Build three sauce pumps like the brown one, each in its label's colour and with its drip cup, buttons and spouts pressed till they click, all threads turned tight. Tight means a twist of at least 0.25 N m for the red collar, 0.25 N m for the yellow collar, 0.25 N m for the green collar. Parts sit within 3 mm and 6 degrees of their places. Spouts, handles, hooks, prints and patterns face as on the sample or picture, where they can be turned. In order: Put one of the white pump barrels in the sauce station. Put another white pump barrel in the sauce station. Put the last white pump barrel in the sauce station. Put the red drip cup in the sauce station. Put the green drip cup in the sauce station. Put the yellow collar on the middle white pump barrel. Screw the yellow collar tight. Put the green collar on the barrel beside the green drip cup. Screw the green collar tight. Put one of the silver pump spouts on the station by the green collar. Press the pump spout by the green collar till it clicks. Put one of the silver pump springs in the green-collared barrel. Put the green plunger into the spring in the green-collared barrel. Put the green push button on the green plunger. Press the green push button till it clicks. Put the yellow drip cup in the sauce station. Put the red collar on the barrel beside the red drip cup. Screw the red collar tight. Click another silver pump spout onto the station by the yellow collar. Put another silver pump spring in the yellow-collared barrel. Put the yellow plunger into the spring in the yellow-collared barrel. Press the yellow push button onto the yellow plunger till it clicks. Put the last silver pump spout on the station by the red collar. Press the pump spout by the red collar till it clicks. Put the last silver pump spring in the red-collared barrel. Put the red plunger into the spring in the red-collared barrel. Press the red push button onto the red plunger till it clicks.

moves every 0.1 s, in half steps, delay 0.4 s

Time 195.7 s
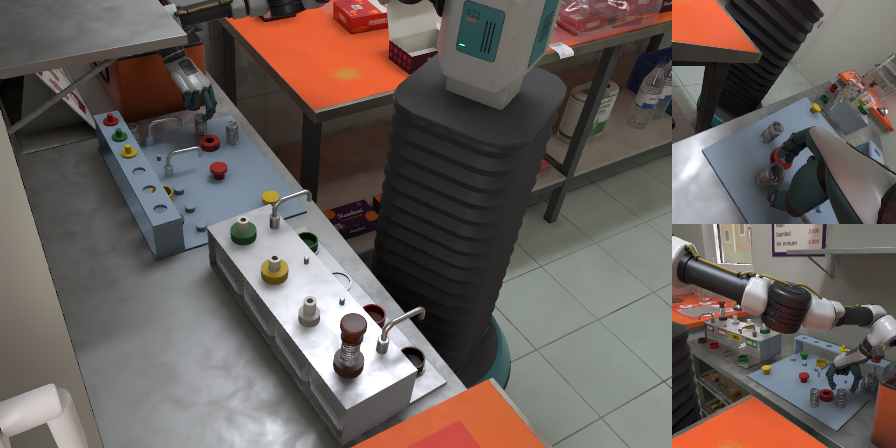C542 R430744618500600500576500436043t515518625i524576626m507576626r490541566l478539559e484671634

R506512498t500505500i500495500m500495500
Rt500505500
Rt500503499i499496499m499497499
Rt501508498i499494498m499496498r500500498l501500498
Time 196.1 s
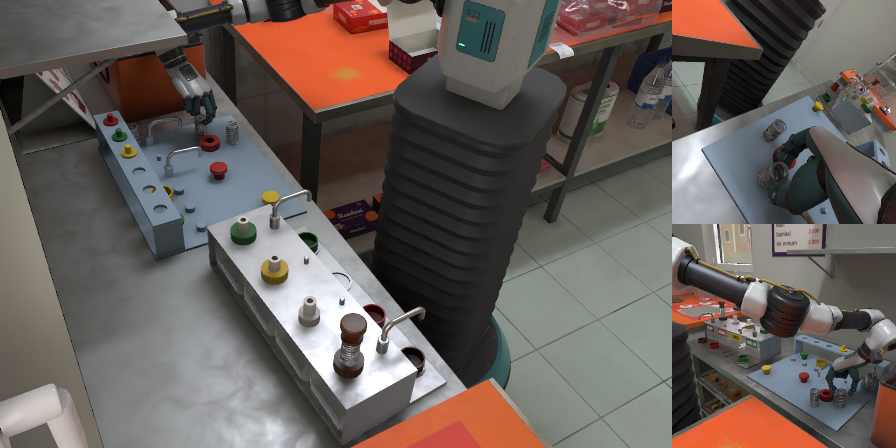C542 R430749617500600500576500436029t515523625i524568626m507568626r490541566l478539559e484676630

Rt501513496i499493497m500494497r500500497
Rt501514496i499493498l501500497
Rt501515496i499492498m500493498r500500497
Rr500500497l500500498
